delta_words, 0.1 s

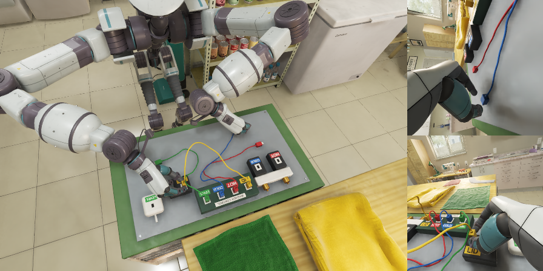R -42 764 270, 65 74 16, 27 -3 -96, 4, tips 22 41 153, 24 76 155, 9 55 80. L 210 792 566, 51 68 52, -72 0 70, 14, tips 22 -34 153, 23 -81 155, 9 -54 93. Base. Camera 840, 4 85 53, 100 -5 0

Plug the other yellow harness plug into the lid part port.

R left 1 down 4 near 2 ccw 1 tipright 1 close 4t501505499i500495499m500500500 L down 13 tipaway 0 close 4t500496499i500505499m500500498 B500500500
